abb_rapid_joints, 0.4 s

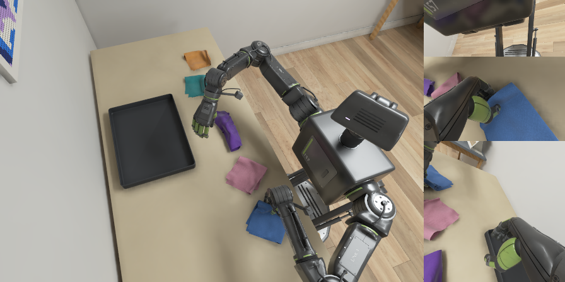R joints 132 75 -113 110 113 -66 -11, 430 -291 949, -1 1 -100, 71 71 0, 41, tips 15 19 124, 21 75 125, 4 75 125, -12 76 122, -28 78 109. L joints 94 33 -92 129 102 -76 -42, 279 75 802, 28 25 -93, 67 64 37, 6, tips 15 -39 123, 21 -60 125, 4 -62 125, -12 -61 122, -28 -63 109. Torso joints 257. Base. Camera 618 275 1835, -18 -49 -85, -94 33 0
T_ROB_R: MoveAbsJ [131.6,74.8,-113.4,109.6,112.9,-66.0,-11.2], vmax, fine, tool0;
T_ROB_R: g_MoveTo 41.2;
T_ROB_R: Set_thumb [15.2,18.9,124.0];
T_ROB_R: Set_index [21.3,75.0,125.3];
T_ROB_R: Set_middle [4.1,75.2,125.1];
T_ROB_R: Set_ring [-12.4,75.7,121.6];
T_ROB_R: Set_little [-27.6,77.6,109.4];
T_ROB_L: MoveAbsJ [93.7,33.2,-92.2,129.3,102.0,-76.2,-42.1], vmax, fine, tool0;
T_ROB_L: g_MoveTo 6.2;
T_ROB_L: Set_thumb [15.3,-39.5,122.6];
T_ROB_L: Set_index [20.7,-59.8,124.7];
T_ROB_L: Set_middle [4.0,-61.6,124.6];
T_ROB_L: Set_ring [-12.5,-61.1,121.9];
T_ROB_L: Set_little [-27.9,-62.8,109.4];
Set_torso [257.1];
Set_base [0.0,0.0,0.0];

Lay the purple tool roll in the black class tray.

T_ROB_R: MoveAbsJ [131.7,74.8,-113.4,109.5,113.0,-66.2,-11.2], vmax, fine, tool0;
T_ROB_R: g_MoveTo 41.5;
T_ROB_R: Set_thumb [15.3,18.7,124.0];
T_ROB_R: Set_index [21.2,74.6,125.3];
T_ROB_R: Set_middle [4.1,75.3,125.1];
T_ROB_R: Set_ring [-12.3,75.5,121.6];
T_ROB_R: Set_little [-27.6,77.5,109.4];
T_ROB_L: MoveAbsJ [90.8,37.0,-90.8,127.2,107.8,-72.5,-49.3], vmax, fine, tool0;
T_ROB_L: g_MoveTo 32.0;
T_ROB_L: Set_thumb [15.0,-21.4,124.8];
T_ROB_L: Set_index [20.8,-72.7,125.6];
T_ROB_L: Set_middle [3.9,-72.0,125.7];
T_ROB_L: Set_ring [-12.5,-73.4,122.0];
T_ROB_L: Set_little [-27.9,-74.6,109.4];
Set_torso [255.8];
Set_base [0.1,0.0,0.0];
